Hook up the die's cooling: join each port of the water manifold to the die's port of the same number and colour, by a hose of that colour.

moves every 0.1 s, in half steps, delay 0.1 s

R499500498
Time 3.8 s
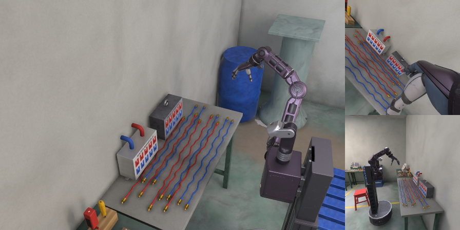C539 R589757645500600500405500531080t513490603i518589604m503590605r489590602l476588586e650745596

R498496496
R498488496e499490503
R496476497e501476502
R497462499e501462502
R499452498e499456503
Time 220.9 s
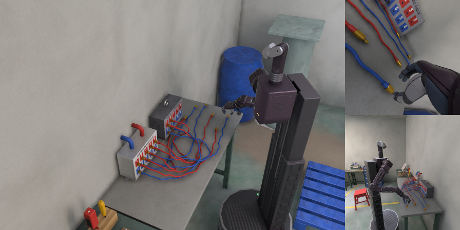C539 R586867707507595531410493544033t512517604i520563605m506562605r492534555l482532550e661813652

hold
R497498497501500499500
hold
R499500499
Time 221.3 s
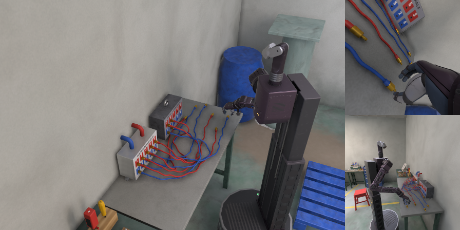C539 R587868708509595530412494547033t512517604i520563605m506562605r492534555l482532550e660814652

R498502496
R494512489500492500500
R488524484501484499500
R491534489501484499500
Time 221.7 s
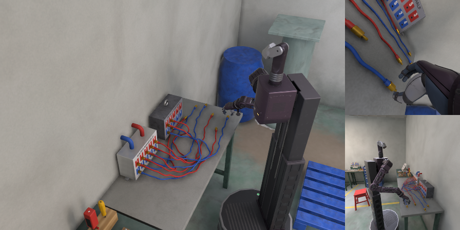C539 R586869707508595530411494545033t512517604i520563605m506562605r492534555l482532550e660814652

R496536499501488499500
R499530504
R499522504
hold
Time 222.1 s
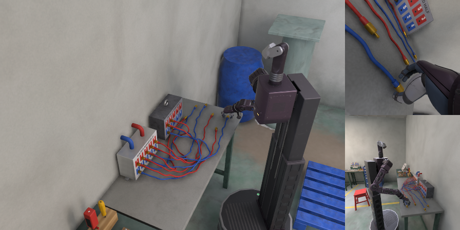C539 R585876707507595532407494537033t512517604i520563605m506562605r492534555l482532550e660814655

hold
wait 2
R499500499
R496500499
hold
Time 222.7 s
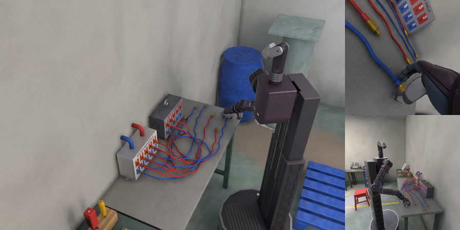C539 R585877707507595532407494537033t512517604i520563605m506562605r492534555l482532550e659814655

hold
Rt501500500
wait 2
R501500499t501504500i500496500m500495500
hold
Rt500504500i500496500m500495500
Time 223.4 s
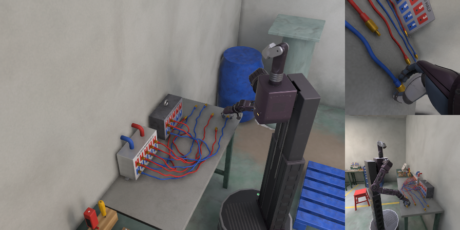C539 R585877707507595532407494537030t513517604i520560605m506560605r492534555l482532550e659814655

Rt500504500i500496500m500495500
Rt500504500i500496500m500495500
Rt500504500i500496500m500495500
Rt500504500i500495500m500495500
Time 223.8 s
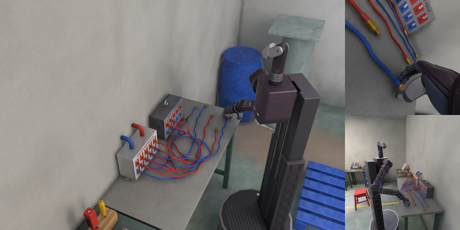C539 R585877707507595532407494537019t513522604i520556605m506553605r492534555l482532550e659814655

Rt500504500i500495500m500495500
Rt500499500i500494500m500500499
R500500497500500500500i500494500
Ri500493499
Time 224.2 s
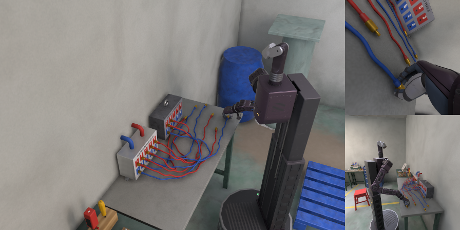C539 R585877707506595532407494537017t513522605i520552606m506552606r492534555l482532550e659814655

Ri500492499
Rt500505499i499496499m500499500
Rt501514497i498494498m499496499r500500499l500501498
Rt502521494i497491496m499492497r500500497l500500498
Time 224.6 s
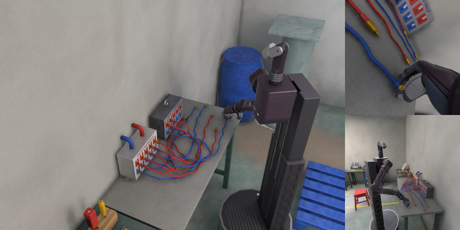C539 R585877707506595532407494537015t512522604i521548606m506552605r492534555l482532550e659814655

R497492503500498500500t503522493i497489495m499491496l501500498
R492472509500494500500i498487495m500490496r500500498l501500498
R481458512501484499500t502518494i498489496m500492497r500500498l501500498
R471458514501472499500t502515496i498491497m500494498r500500498l500500498
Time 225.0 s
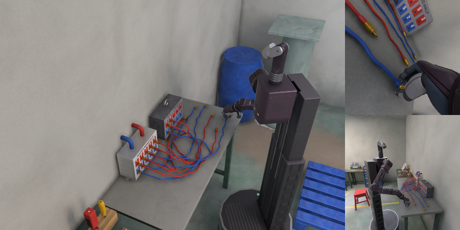C539 R585874708505595532406494535012t512524604i521548606m505551605r492534552l483533547e660813657

R460466514501462499500t502516495m499493497r500500498l500500498
R451474515501458499500t503518494i498489496m499492497r500500498l500500498
R442480512500458497500t503520493i498488495m500491496r500500498
R435484508500458497500t503521492r500501498l500501498
